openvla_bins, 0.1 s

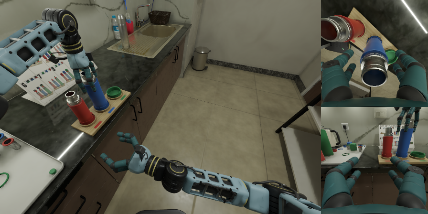R -160 141 453, -91 -30 27, 41 -67 62, 69, tips 19 -42 131, 19 43 132, -19 42 131, -19 -43 132. L -303 -109 558, 0 68 74, -28 -71 65, 91, tips 19 54 131, 19 -53 131, -19 -54 131, -19 54 131. Base. Camera 1366, 0 -68 -74

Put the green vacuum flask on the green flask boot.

128 128 128 128 128 128 157 128 128 128 128 128 128 128 128 128 128 128 128 128 119 119 128 128 128 208 128 128 128 128 128 128 128 128 128 128 128 128 128 128 128
